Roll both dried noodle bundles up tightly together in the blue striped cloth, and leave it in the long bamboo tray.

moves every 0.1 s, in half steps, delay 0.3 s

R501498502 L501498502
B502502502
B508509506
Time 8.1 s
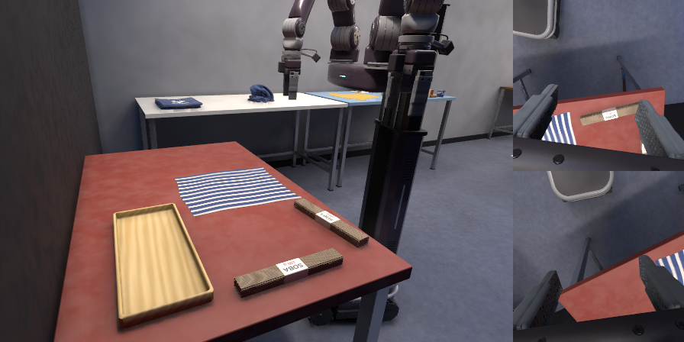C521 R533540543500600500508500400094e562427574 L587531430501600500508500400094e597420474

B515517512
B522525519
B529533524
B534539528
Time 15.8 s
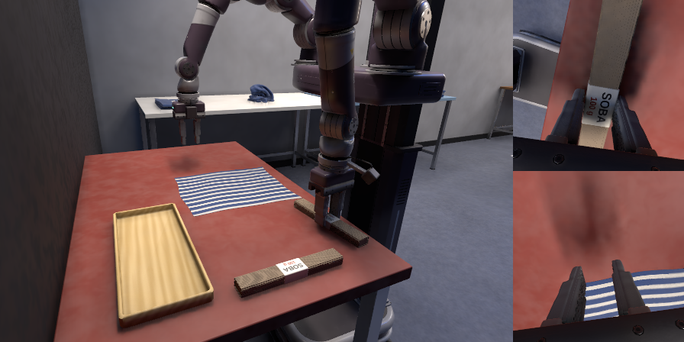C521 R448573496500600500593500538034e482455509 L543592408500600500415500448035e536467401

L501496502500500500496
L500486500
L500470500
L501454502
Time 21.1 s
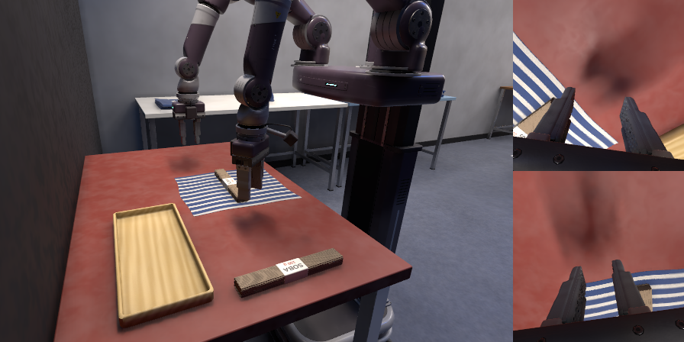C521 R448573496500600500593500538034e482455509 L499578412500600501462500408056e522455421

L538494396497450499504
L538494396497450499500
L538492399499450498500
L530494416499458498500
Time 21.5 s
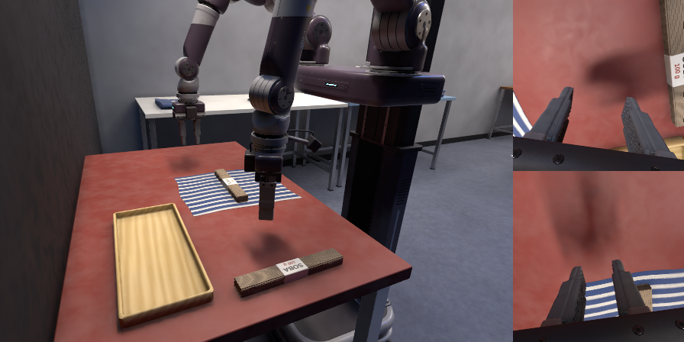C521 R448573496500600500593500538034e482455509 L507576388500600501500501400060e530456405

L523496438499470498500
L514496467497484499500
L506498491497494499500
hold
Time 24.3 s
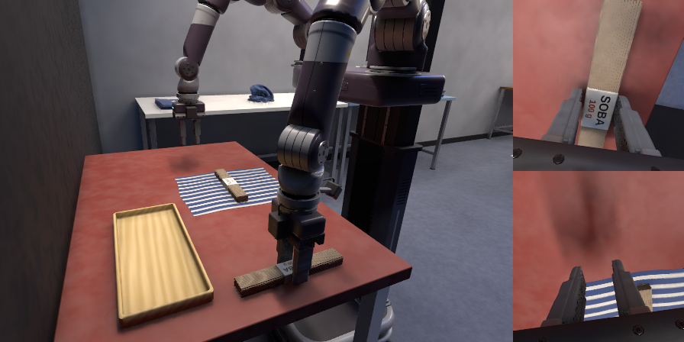C521 R448573496500600500593500538034e482455509 L517592362500600500542500409036e538474389

L501498502500500500496
hold
L501490502
L501476502500500500496
L501460502
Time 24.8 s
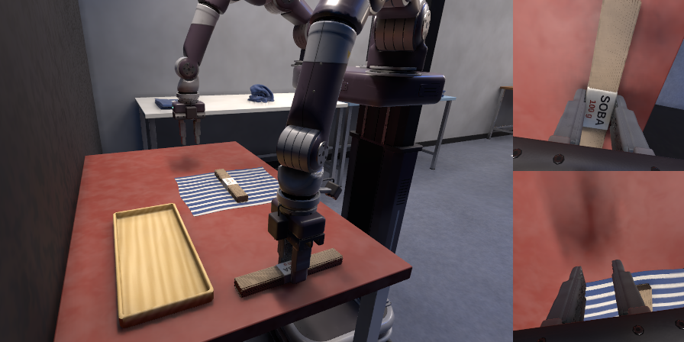C521 R448573496500600500593500538034e482455509 L517593362500600500542500409032e538475389

L501446502
L501446502
L501456502
L501472502
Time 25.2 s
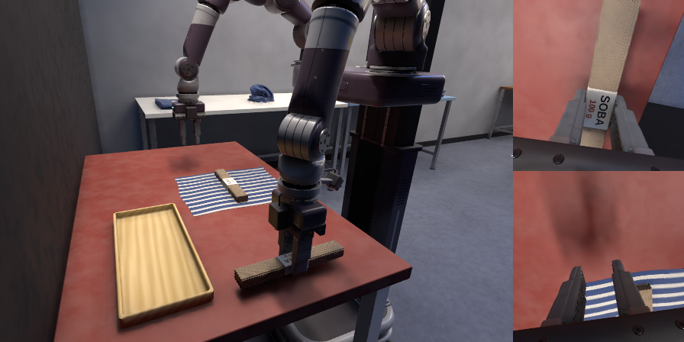C521 R448573496500600500593500538034e482455509 L517587362500600500542500409031e539470389

hold
R501498502
hold
hold
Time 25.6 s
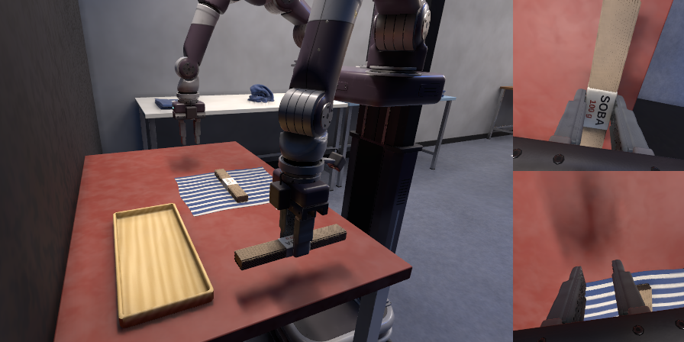C521 R448573496500600500593500538034e482455509 L517579362500600500542500409031e540463391

hold
hold
L502496503
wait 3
L493496524498512501500
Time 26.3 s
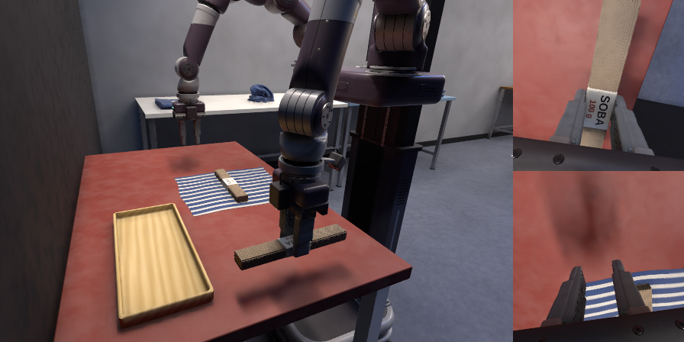C521 R448573496500600500593500538034e482455509 L517579362500600500542500409031e540462391

L483496550498524501500
L476496575500534500500
L468496592502544499500
L466496599500546500500
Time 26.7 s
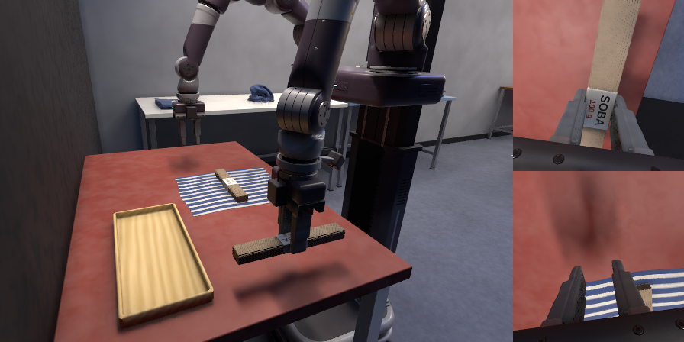C521 R448573496500600500593500538034e482455509 L516579366500600500536500407031e539462392

L467496600501546502500
L467496597503548501500
L467498597502548499500
L467498600500548500500
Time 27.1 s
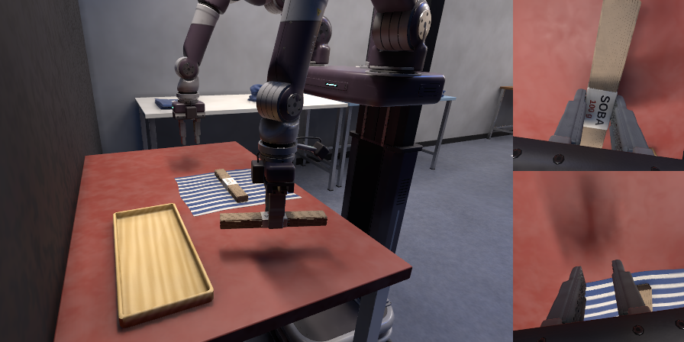C521 R448573496500600500593500538034e482455509 L509578386500600499504499400031e532458402

L466496599501548502500
L466496599503548501500
L467498600503548501500
L467498597503546501500
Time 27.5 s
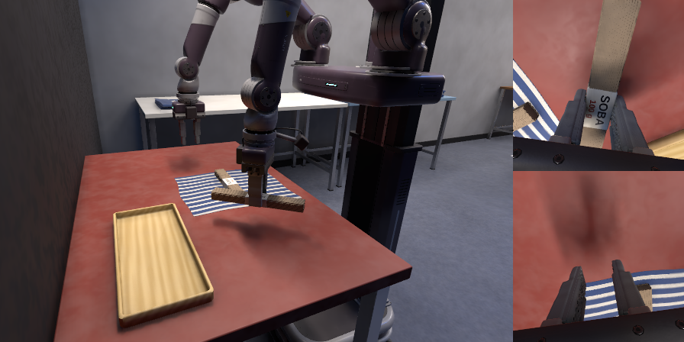C521 R448573496500600500593500538034e482455509 L501578407500600499468499405031e524456416

L467498597503546501500
L466498599501548502500
L466498599501548502500
L466496599502548499500
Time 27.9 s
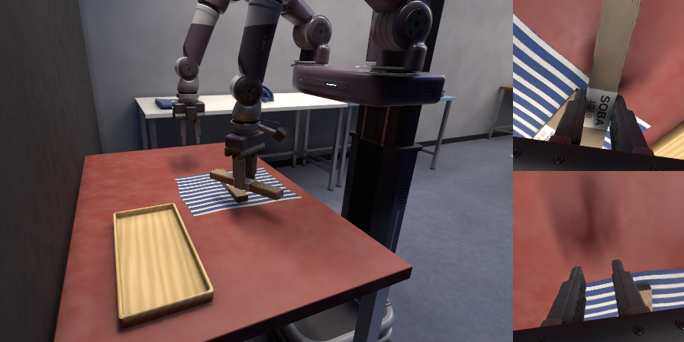C521 R448573496500600500593500538034e482455509 L493578429500600500437500423031e518456432

L467500593502544499500
L477520566501532502500
L489540537501518502500
L494538516501508502500
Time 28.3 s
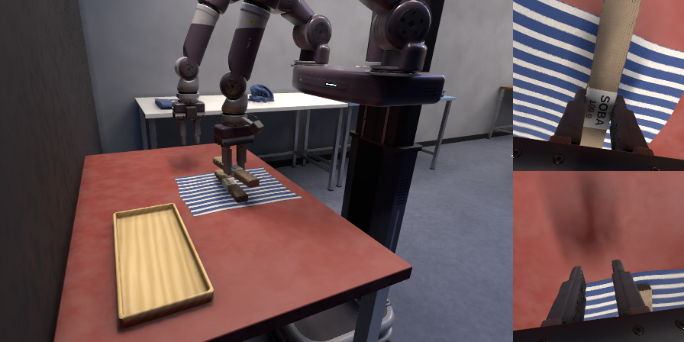C521 R448573496500600500593500538034e482455509 L486578451501600499413500451031e515458448

L499524503
L503512501
L503506501501500502517
hold
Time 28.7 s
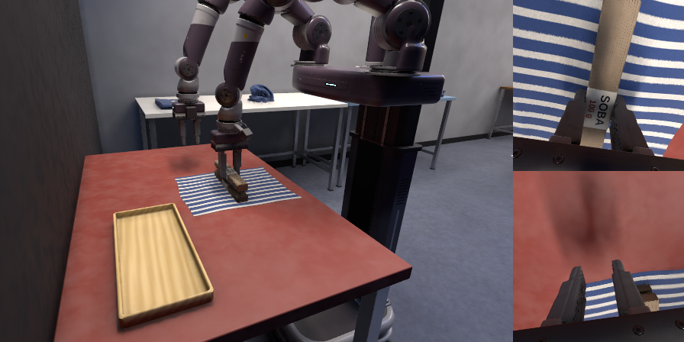C521 R448573496500600500593500538034e482455509 L483585458500600499407500462031e513465455

L502500499
hold
L502498499
L502494499
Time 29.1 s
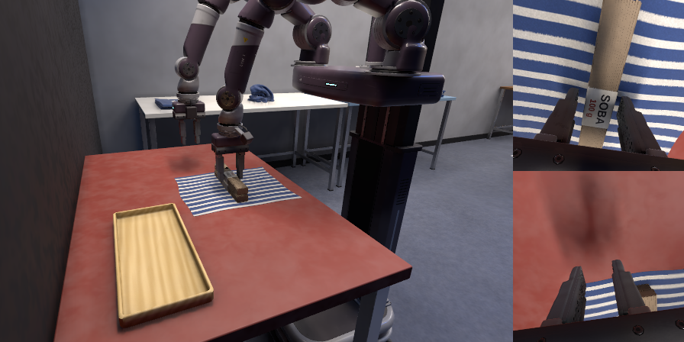C521 R448573496500600500593500538034e482455509 L483587458500600500407500462048e512467455

L502486499
L503470501
R501500494 L499456496500500500497
R500506468 L488456475
R498512441 L474464448501500497496
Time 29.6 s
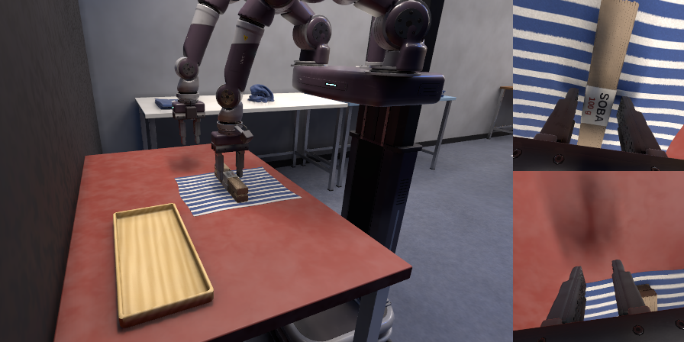C521 R448573496500600500593500538034e482455509 L483585458500600500407500462048e513466455

R496514427 L462484427
R495516426 L458504417500500500496
R498516429 L455512417
R498516433 L456512418498500501497
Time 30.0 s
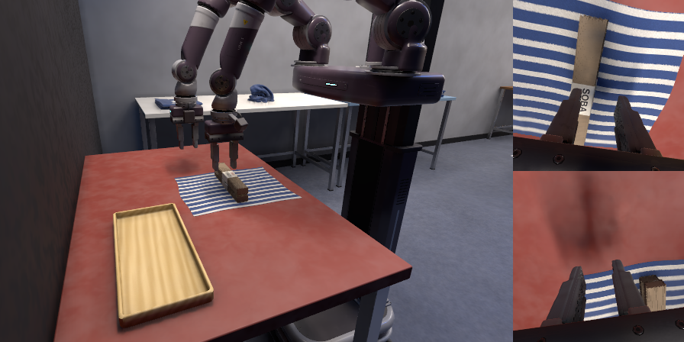C521 R447575488500600500593500538034e482458505 L478576450500600500407500462041e514459451

R498524443 L460518423
R498532458 L465526434
R500532478 L480532460
R501524494 L494532487
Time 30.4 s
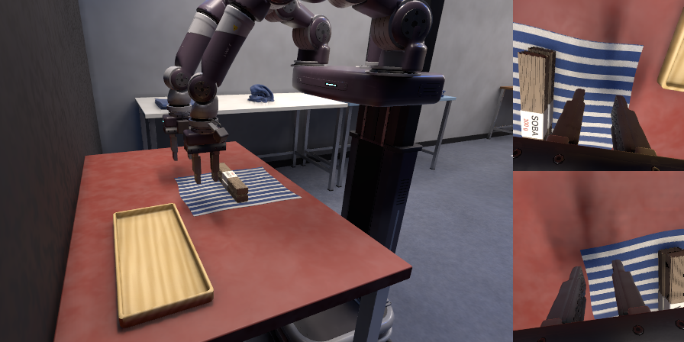C521 R446580472500600500593500538034e484466496 L468579432501600500407501462034e511466439

R502512503 L501518502
hold
hold
hold
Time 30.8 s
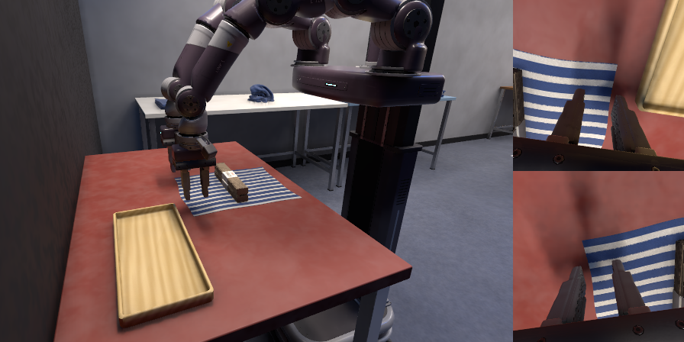C521 R446586468500600500593500538034e484474492 L464586424501600500407501462034e509476433

hold
hold
L502500499
R503496501
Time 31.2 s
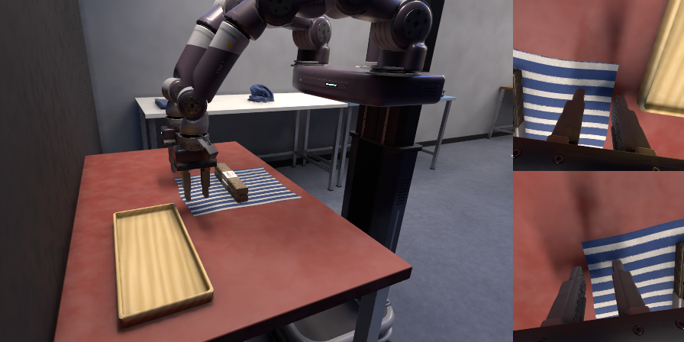C521 R446586468500600500593500538034e484475493 L464586425500600500407500462034e509477433

hold
hold
hold
R504506502 L503506501
R507522503 L504520502499500503500
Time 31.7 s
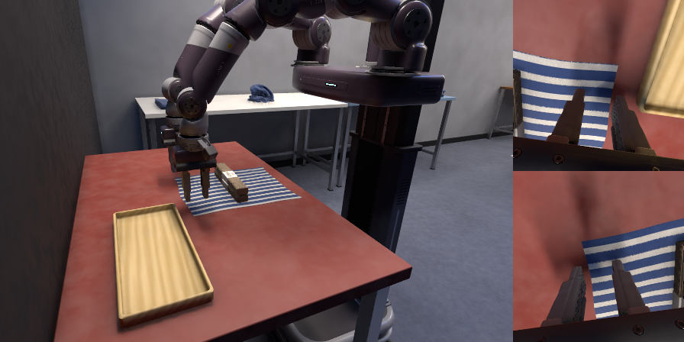C521 R446586468500600500593500538034e484475493 L464586424500600500408500462034e509477433

R508528504499500503500 L502528503
R505526504 L501526502
R504518502 L501518502
R503514501 L503514501
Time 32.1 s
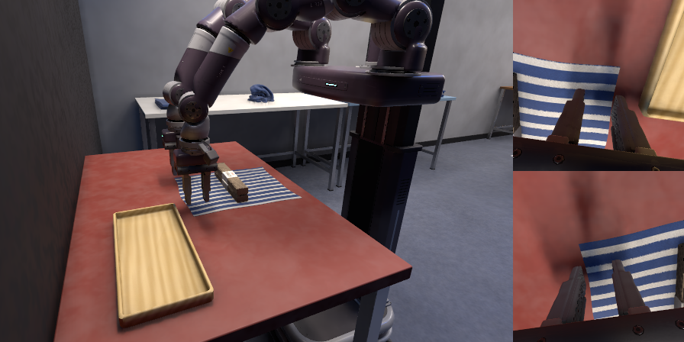C521 R447590469500600500593500538034e484477492 L465590425499600500407499462034e509479433

R501510502 L503510501
R501506502 L503510501
R500506500 L503508501
R500506500
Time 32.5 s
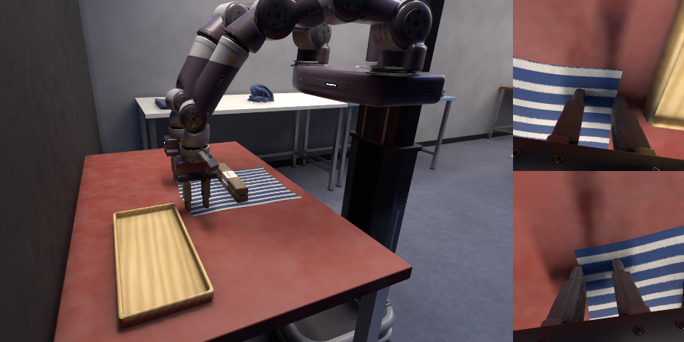C521 R447594469499600500593501538034e483480492 L464593425499600500408499462034e509483433

R503506501500500500495 L506506501501500502495
R507508503 L509506503500500500500
R509506503502500499495 L511506505500500500495
R511506505501500497500 L512506504501500497500
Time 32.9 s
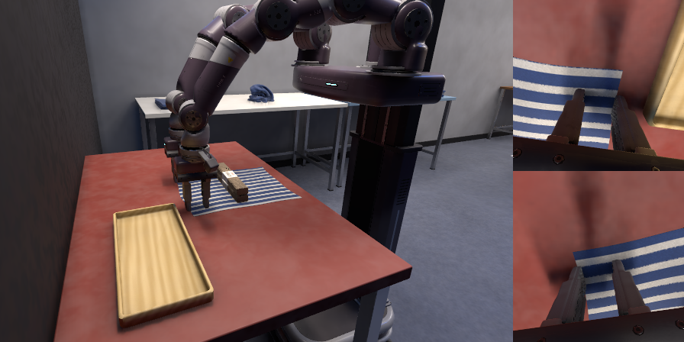C521 R447595469499600500593501538034e483482492 L464593425499600500407499462032e509484433

R511506505501500497495 L511506502502500496495
R512506507 L512506504
R513506505501500497495 L512506504501500497495
L513506505
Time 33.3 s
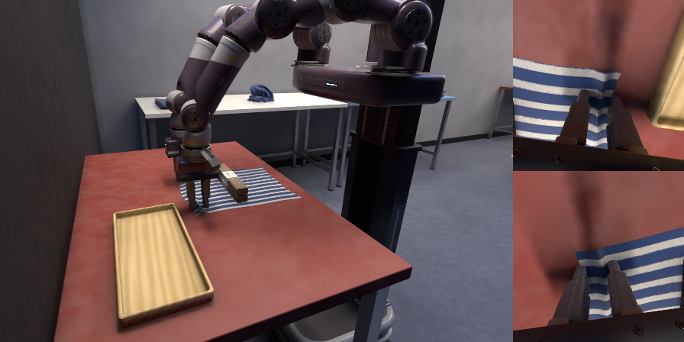C521 R448595469500600500593500538021e483482492 L465593425500600500407500462019e509483434

R512506507502500499495 L513506505500500500495
R512506507500500500500 L512506504
R513506505500500500497 L512506504500500500497
L512506504
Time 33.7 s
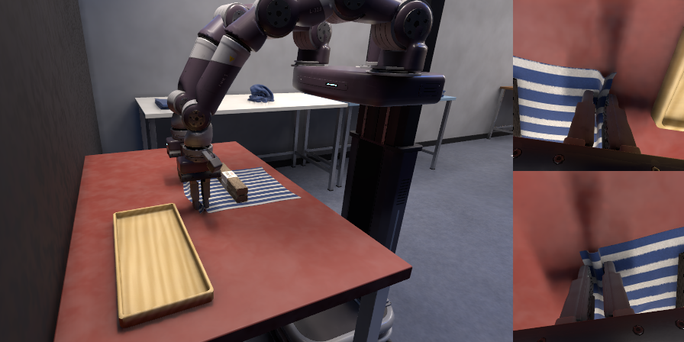C521 R449595470501600500592499538011e483481492 L467593426500600500408500462010e509482434

R508506504500500500497 L509506503502500499497
hold
hold
hold
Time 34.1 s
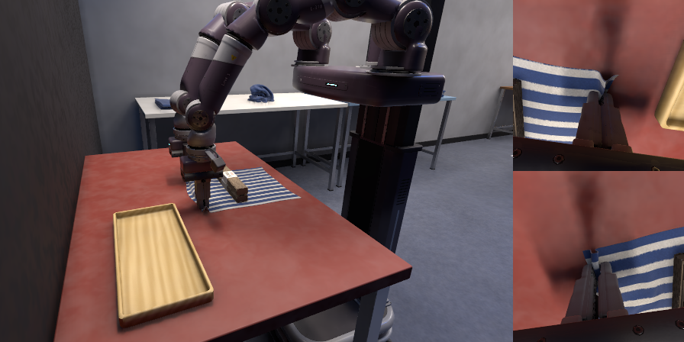C521 R450595470500600500592500538007e484480492 L468593426499600500407499462002e509481434

hold
L506506501499500498504
R508498504 L508498502
R512482507 L512482504
R515460507 L515458507
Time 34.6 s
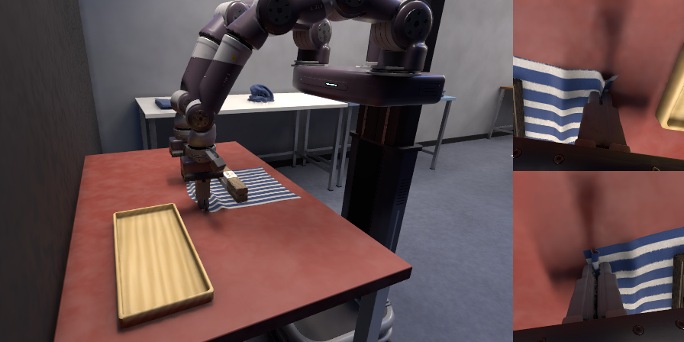C521 R450595470499600499592501538007e484480492 L468593426499600500408500462002e509481434

R524442510 L524440510
R533438514 L533438514
R544442518 L543442517
R549454522 L550452519
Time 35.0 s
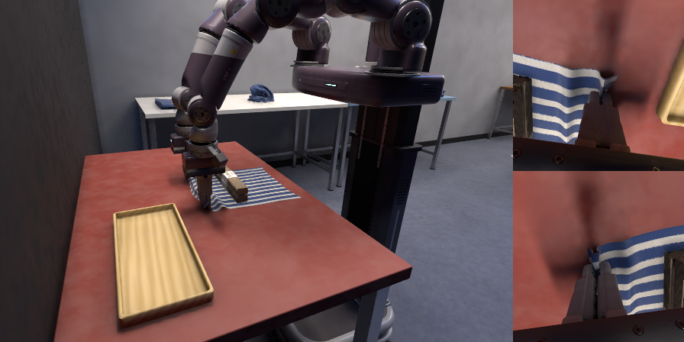C521 R452591471500600500592500538007e485474492 L470589427500600500408500462002e510475434

R556466525 L556464522
R563478525 L563476525
R566490525 L567490527
R561506526 L561508526
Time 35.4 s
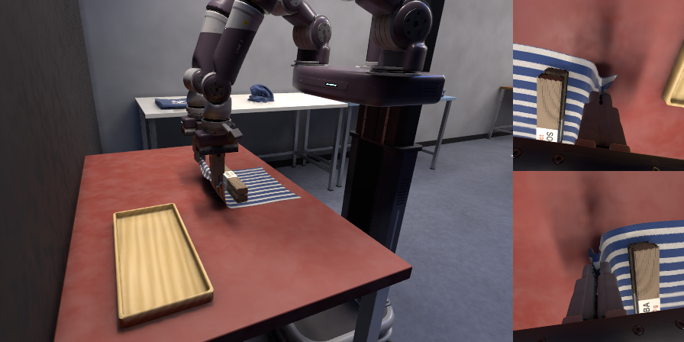C521 R460579475499600499592501538007e489460494 L478577430499600500408499462002e514461436

R549526522 L551526521
R535532515 L536530514
R523526509 L523526509
R512516504502500499507 L512516504500500500511
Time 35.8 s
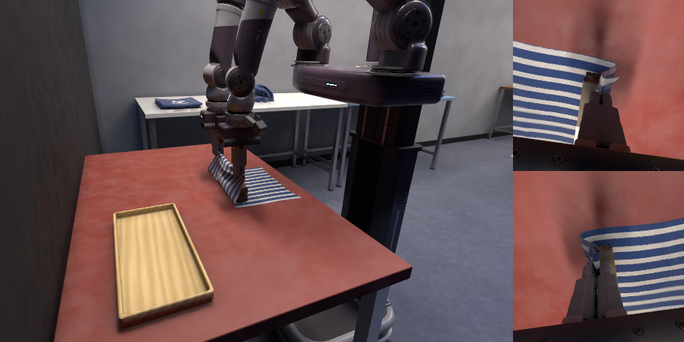C521 R474577480499600500593501538007e494453494 L492575436500600500407500462002e518454440

hold
hold
L501498502
R507498503500500500508 L505500504500500500509
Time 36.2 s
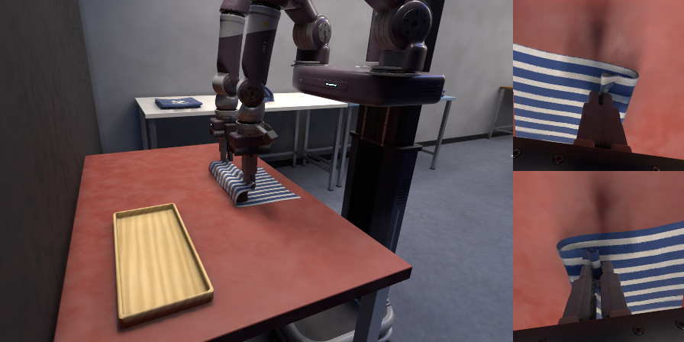C521 R479583482500600500592500538014e494457492 L497581438500600500407500462013e517458440

R515500507 L513500505
R524498510 L526498509
R536496514 L536496514
R550498519 L550498519
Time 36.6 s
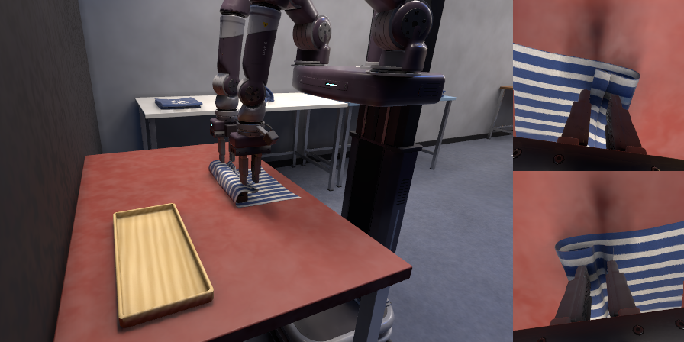C521 R480583482500600501592500538022e494457492 L498581438500600500407500462022e517458441

R561502526e514496493 L560502524
R568508529500500500508e511504485 L570510528500500500509
R571514529e514514481 L574520530
R565518528500500500512e514520485 L569524526500500500507
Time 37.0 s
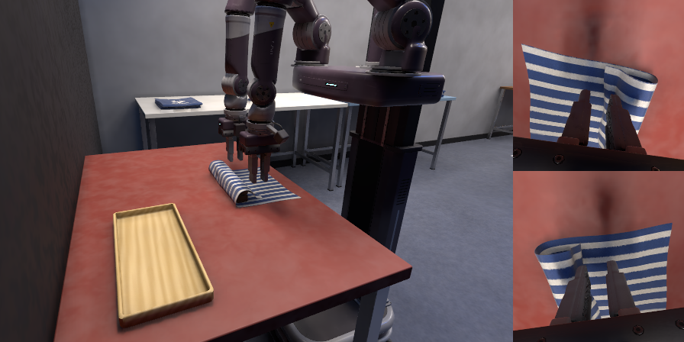C521 R487583485500600500592500538022e496456492 L505581441500600500408500462022e519456442

R553514522e513518487 L552518520
R533508514 L535510512
R515502507 L516504506
hold
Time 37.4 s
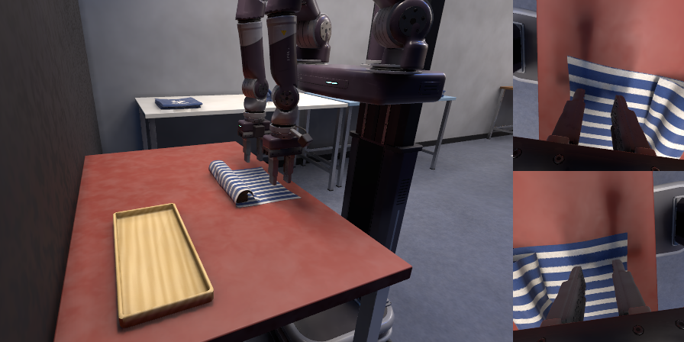C521 R502586491500600500592500538034e500458488 L520585447500600500408500462034e521459448

hold
hold
hold
hold
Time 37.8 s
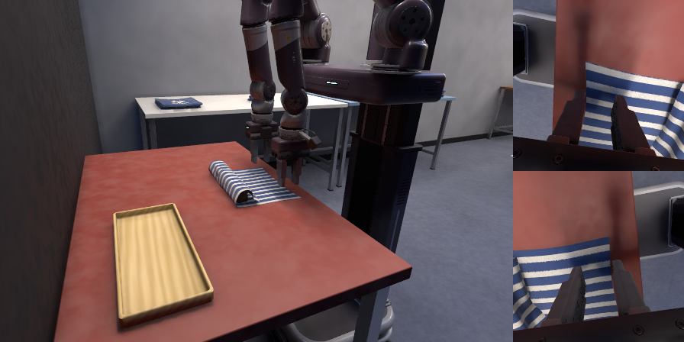C521 R506587493500600500592500538034e501460487 L524587449500600500407500462034e521460449

hold
hold
hold
hold
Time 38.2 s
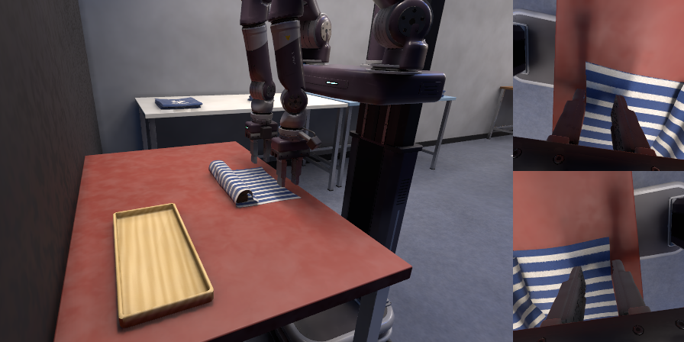C521 R506587493500600500592500538034e501460487 L524587449500600500408500462034e521460449

R500510500 L500506500
R497528499499500498500 L498518501
R498534501501500497500 L497524499501500497500
R498526501 L500522500
R500518500 L500516500
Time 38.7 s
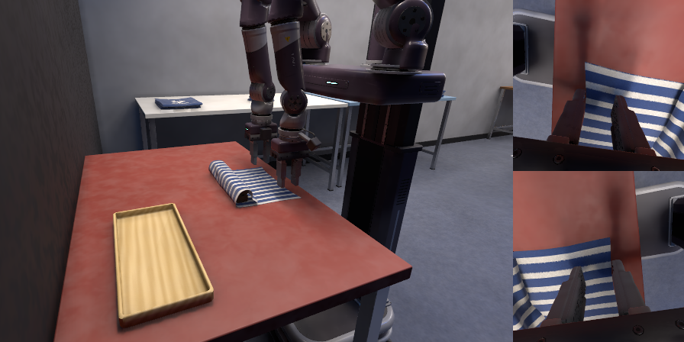C521 R506589493500600500592500538034e501461487 L524588449500600500408500462034e521461449

R503512501 L501510502
R504508502 L503508501
R501506502 L503506501
L500504500
